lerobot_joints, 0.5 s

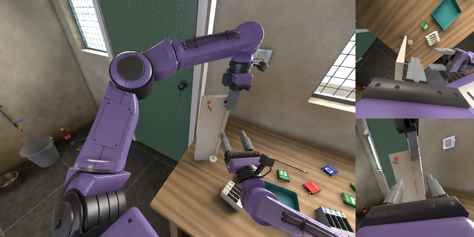R joints 88 21 78 113 -46 58 98, 499 156 308, 66 73 17, 74 -67 0, 60. L joints 135 26 51 64 -2 -120 -154, 567 214 380, -7 -8 -99, -66 -74 10, 0. Torso joints 743. Base. Camera 112 59 670, 56 53 -63, 69 -73 0
{"right_j1.pos": 87.8, "right_j2.pos": 21.2, "right_j3.pos": 77.7, "right_j4.pos": 113.5, "right_j5.pos": -46.3, "right_j6.pos": 58.1, "right_j7.pos": 98.3, "right_grip.pos": 64, "left_j1.pos": 134.9, "left_j2.pos": 26.4, "left_j3.pos": 51.3, "left_j4.pos": 64.1, "left_j5.pos": -2.0, "left_j6.pos": -120.4, "left_j7.pos": -154.1, "left_grip.pos": 0, "t1.pos": 742.6, "forward.pos": 0.0, "left.pos": 0.0, "turn_left.pos": 0.0}

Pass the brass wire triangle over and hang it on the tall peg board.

{"right_j1.pos": 87.8, "right_j2.pos": 21.3, "right_j3.pos": 77.7, "right_j4.pos": 113.5, "right_j5.pos": -46.3, "right_j6.pos": 58.1, "right_j7.pos": 98.3, "right_grip.pos": 64, "left_j1.pos": 134.6, "left_j2.pos": 26.3, "left_j3.pos": 51.3, "left_j4.pos": 63.3, "left_j5.pos": -2.0, "left_j6.pos": -120.6, "left_j7.pos": -154.5, "left_grip.pos": 0, "t1.pos": 742.7, "forward.pos": 0.0, "left.pos": 0.0, "turn_left.pos": 0.0}
